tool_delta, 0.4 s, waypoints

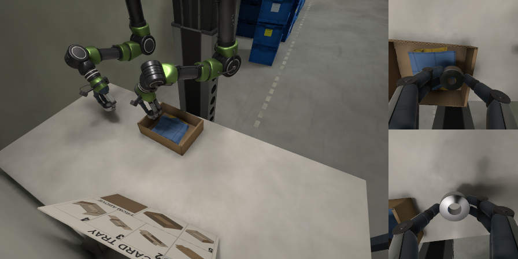R -423 568 655, 0 100 0, -83 0 55, 47, tips 0 -31 145, 12 32 146, -12 33 146. L -209 568 597, 0 100 0, -83 0 55, 35, tips 0 25 144, 12 -26 146, -12 -28 146. Base. Camera 693, -1 76 66, 100 2 0

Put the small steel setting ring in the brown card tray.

R500499499500500500485t500519495i500486497m500485497 L500499499500500500485t500483495i500512497m500517495 B468586501
